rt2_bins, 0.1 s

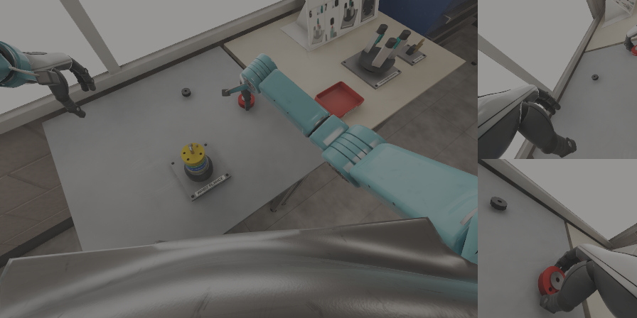R 620 -78 815, -1 0 -100, 100 0 -1, 53, tips 15 13 124, 21 81 125, 4 81 125. L 484 310 1005, 0 0 -100, -100 -1 0, 63, tips 15 -8 125, 21 -86 126, 4 -85 126. Base. Camera 125 -6 1358, 44 -4 -90, -9 -100 0

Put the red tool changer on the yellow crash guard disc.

0 128 128 128 128 128 128 159 128 132 127 128 125 127 128 126 127 128 128 128 128 128 128 89 128 128 128 128 128 128 128 128 128 128 128 128
